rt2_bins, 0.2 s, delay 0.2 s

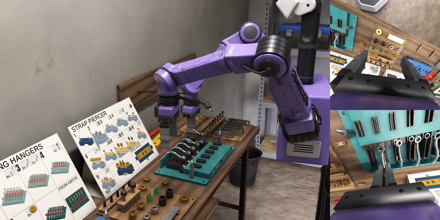R 502 -188 108, 0 0 -100, 20 98 0, 8. L 480 284 261, 0 0 -100, 0 100 0, 94. Base. Camera 177 1411 759, 26 -91 -32, -96 -26 -2

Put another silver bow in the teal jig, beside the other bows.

0 128 128 121 128 128 128 242 128 128 128 128 128 128 0 128 128 128
